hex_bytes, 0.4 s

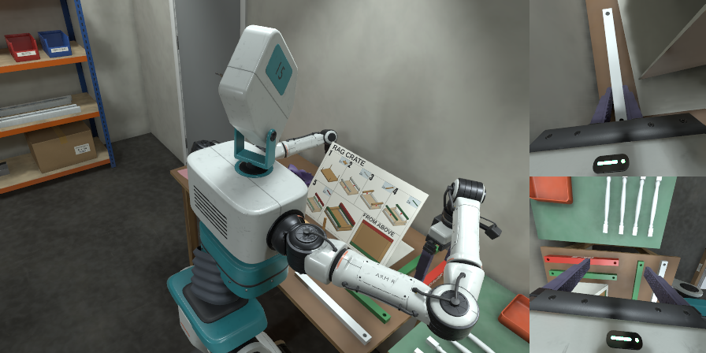R 498 751 697, 0 100 0, -84 0 -55, 128. L 397 918 1272, 42 86 -28, -81 21 -56, 24. Base. Camera 941, 2 56 83, 100 -4 0

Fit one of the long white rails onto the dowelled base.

80080080080080080000087A7C36F78158177F0E7E800800800
